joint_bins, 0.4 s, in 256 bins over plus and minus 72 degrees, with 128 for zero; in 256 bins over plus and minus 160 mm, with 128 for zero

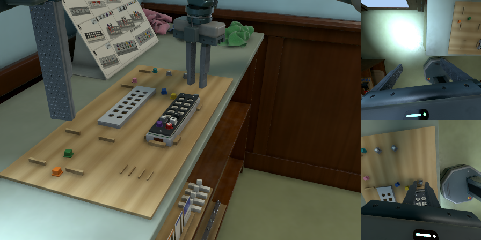R joints 82 72 -83 120 -93 90 -18, 484 -410 60, 0 0 -100, -91 41 0, 27. L joints 112 48 -87 108 -70 103 -117, 540 260 283, 0 0 -100, 0 -100 0, 128. Torso joints 605. Base. Camera 358 489 459, 16 -85 -50, -98 -19 1

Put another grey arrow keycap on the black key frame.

123 128 126 127 124 123 125 54 128 128 128 128 128 128 128 255 128 128 128 128
